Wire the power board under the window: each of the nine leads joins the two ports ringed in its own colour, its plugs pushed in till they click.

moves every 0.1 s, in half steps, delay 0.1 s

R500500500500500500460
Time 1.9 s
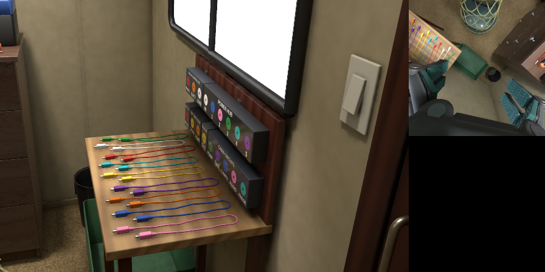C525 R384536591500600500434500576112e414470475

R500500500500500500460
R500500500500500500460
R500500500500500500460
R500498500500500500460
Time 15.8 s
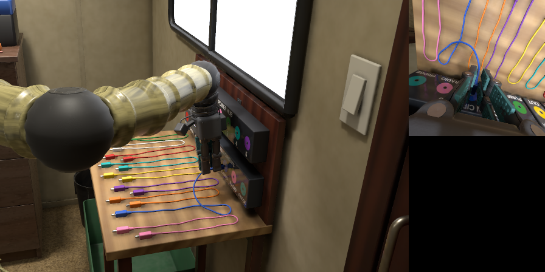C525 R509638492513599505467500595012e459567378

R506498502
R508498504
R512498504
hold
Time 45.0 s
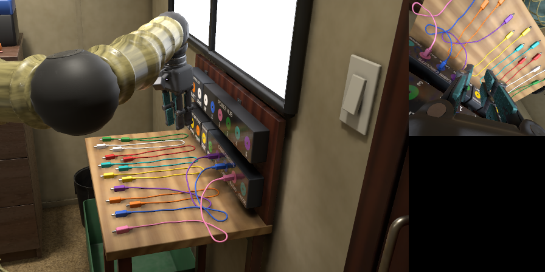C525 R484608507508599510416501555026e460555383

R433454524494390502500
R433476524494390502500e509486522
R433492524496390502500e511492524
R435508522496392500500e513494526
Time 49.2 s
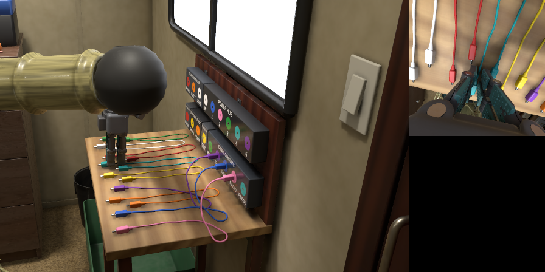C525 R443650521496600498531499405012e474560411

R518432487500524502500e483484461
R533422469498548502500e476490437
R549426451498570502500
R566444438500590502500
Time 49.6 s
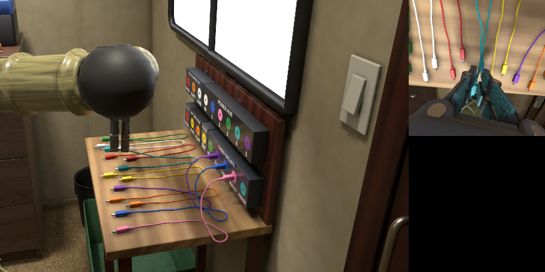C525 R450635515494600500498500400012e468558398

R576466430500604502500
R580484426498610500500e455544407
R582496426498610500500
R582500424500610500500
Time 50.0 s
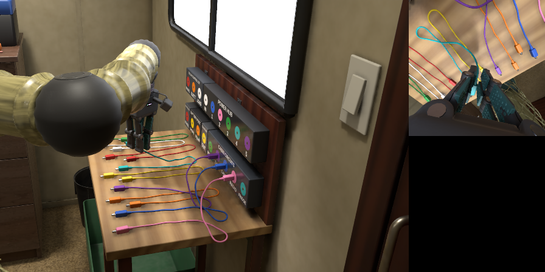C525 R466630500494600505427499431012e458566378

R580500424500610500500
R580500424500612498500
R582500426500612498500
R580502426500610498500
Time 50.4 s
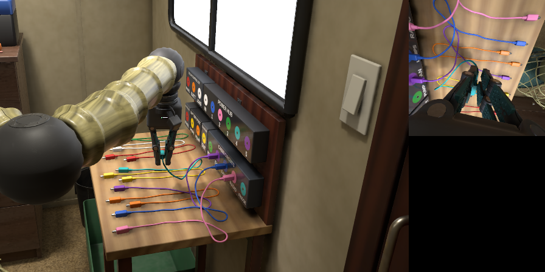C525 R484630483500600509400499506012e448575364

R580500426500610498500
R580500426500610496500
R578500428498606496500
R568504438498590496500
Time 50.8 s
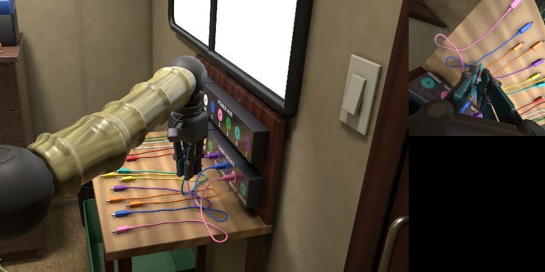C525 R501630467507599507435499576012e442582357

R555508454498570496500
R543518473498546496500
R532526491498524498500
R526528505
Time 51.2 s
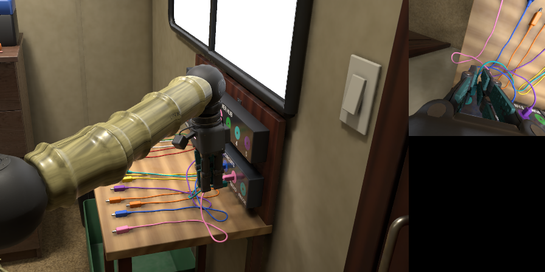C525 R510634460510599504467500595012e442582357

R524520509500502498500
R516510506
R510502506
hold
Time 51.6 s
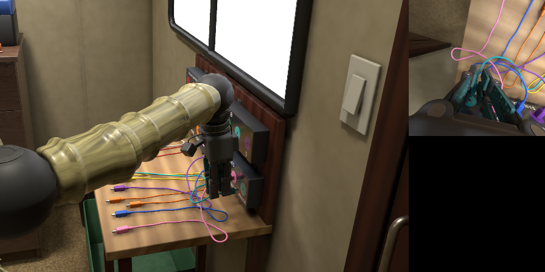C525 R514637462511599504468500595012e444581359

hold
hold
hold
R504500502
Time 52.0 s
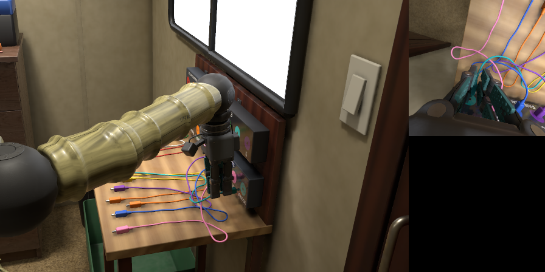C525 R515637462511599504468500595012e444580359

R508498502
R510498504
R508498504
R508498506
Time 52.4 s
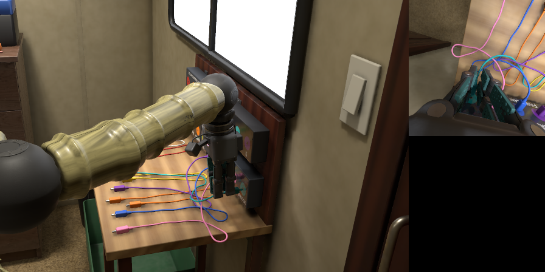C525 R517637463511599504468500595012e445579360

R510498504
R512498504
R514500504
R516500506
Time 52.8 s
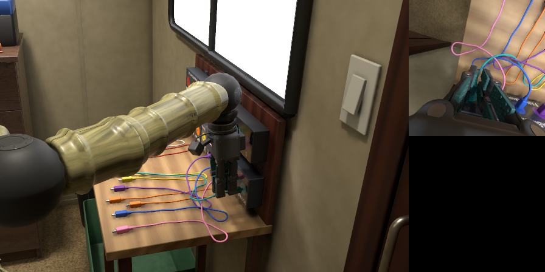C525 R518637463510599503468500595012e446578361

R518500507
R522500507
R520500507
hold
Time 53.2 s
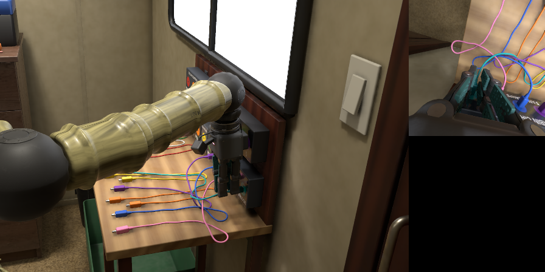C525 R519637464509600503468500595012e448577363

R516502504
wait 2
R508502502
R502502500502500496514
R500502500
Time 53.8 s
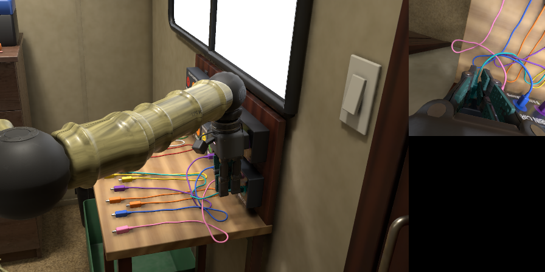C525 R519637464509600503468500595012e447577362

R498502500
hold
R496496500
R490492500
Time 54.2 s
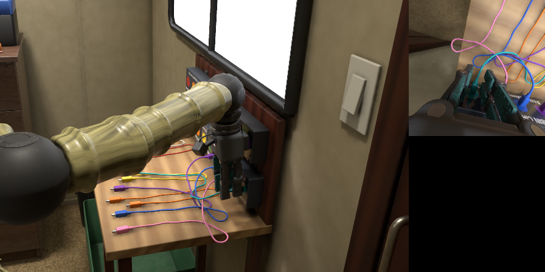C525 R520637464510599504468500595026e447578362

R480486497
R462478497500492500500
R444470502498478500500
R431472518498454502500
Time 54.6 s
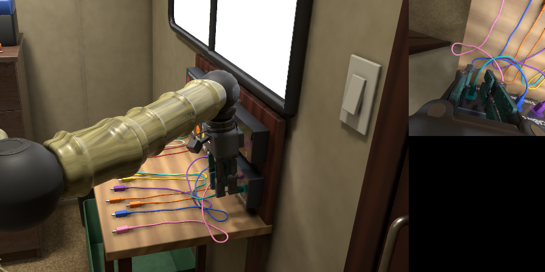C525 R514634463511599504464500593026e444581358

R427480538498432504500
R426490554498412504500
R426496566498398504500
R426498570498392504500
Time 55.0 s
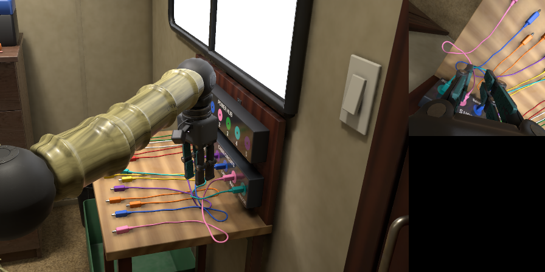C525 R499630471506600507421501561026e445579360

R426500572498392502500
R426500572498392502500e535470539
R428500570498390502500
R428500570496390502500
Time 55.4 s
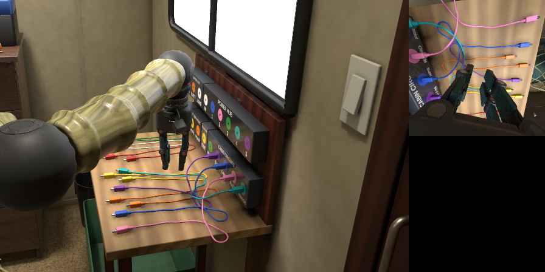C525 R483630486499600507401500486026e452572368

R426498572498390500500
R426500570498392498500
R428506568498396498500e540462567
R436520562500406500500e538476569
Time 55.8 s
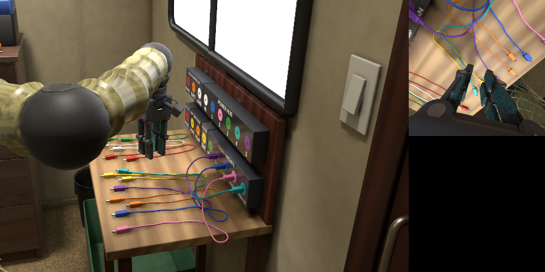C525 R468630501497600502442500419026e461563383

R446536552500420500500
R463552535500444500500
R477560519500468500500
R490548510502486500500
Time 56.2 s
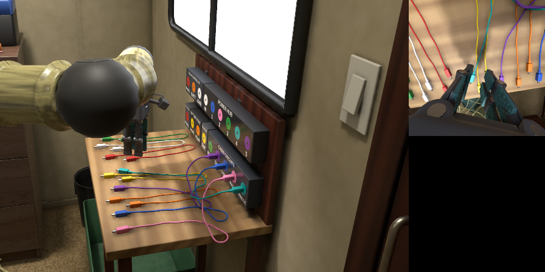C525 R458639510497600499490499401026e467561394

R496530502
R500514500
hold
R500498502500500500500
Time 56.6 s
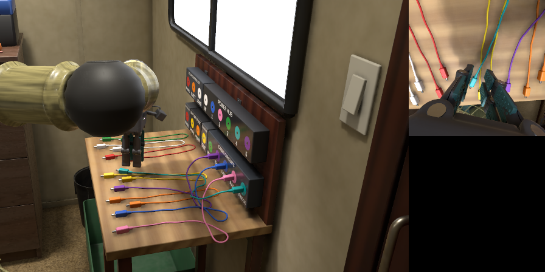C525 R457645511497600500494500400026e467562394

hold
R498500500500500500495
R498506500
R498514500
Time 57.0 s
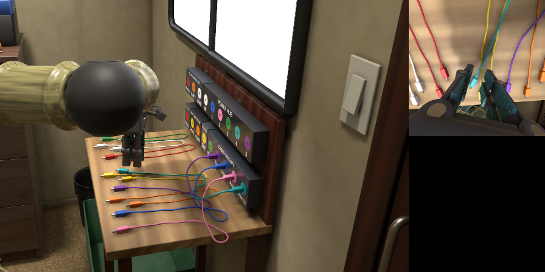C525 R457645511497600500494500400021e467562395

R498524500
R496532498500502498500e504516506
R496530498
R498520500500500500500
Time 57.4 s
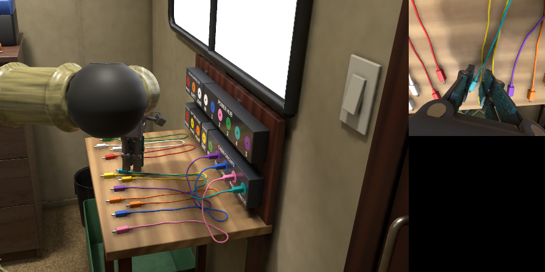C525 R456651511498600500493500400021e468564395

hold
hold
R500500500500500500479
hold
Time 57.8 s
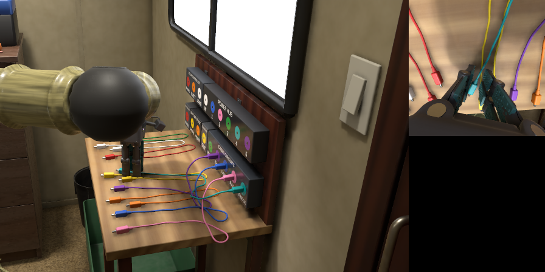C525 R456652511498600500493500400021e468564396

hold
hold
hold
hold
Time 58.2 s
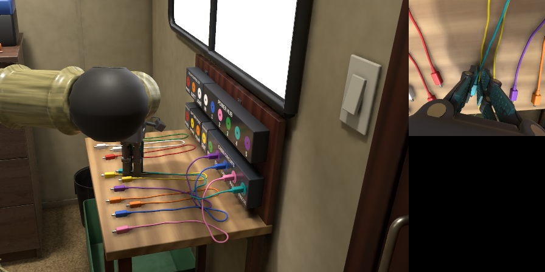C525 R457653511497600500493500400012e468564396

R498488500
R500476500500502500500
R504454496500510500500
R512434490500522500500
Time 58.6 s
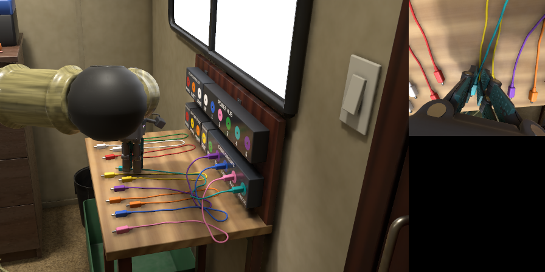C525 R457648510497600500490500400012e467563394

R527412481500544500500
R541400471500568500500e471494449
R553396462500588502500e468502443
R561398454500600502500e468504447
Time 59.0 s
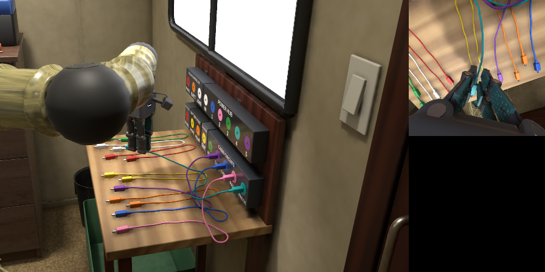C525 R465627504497600503447501415012e461562384

R565398452500608502500e471506455
R563402452500610500500
R565418452500610500500
R565436452500608500500
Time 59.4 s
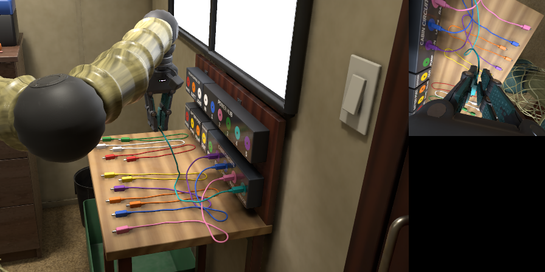C525 R479607494499600506402500479012e455563374

R565460452500610500500
R568480450500610500500
R568498450498608498500
R569506454498606498500
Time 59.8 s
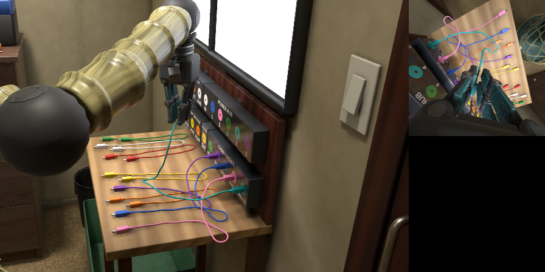C525 R493602483503600505417499555012e452566369

R567514462500596498500
R563520470500580498500
R555520482500556498500e506508506
R542516493498534498500
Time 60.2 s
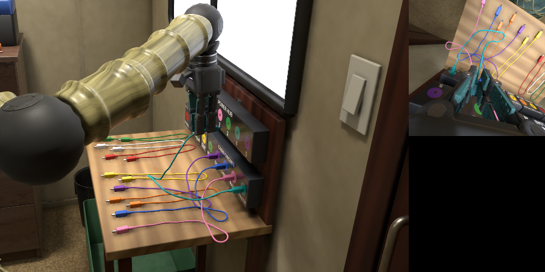C525 R506605476505600503461499592012e452567368

R526510501498516498500
R512502502
R504498502
R500498502
